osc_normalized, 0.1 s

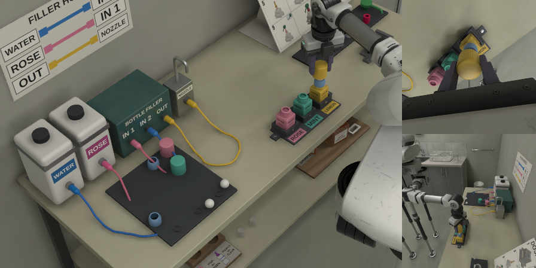R 570 -538 140, 1 1 -100, -70 -72 -1, 40. Base. Camera 32 884 1426, 40 -58 -72, -86 -51 -7

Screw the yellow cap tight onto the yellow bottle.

[0.000, 0.000, 0.000, 0.000, 0.000, 0.000, 0.45, 0.000, 0.000, 0.000]
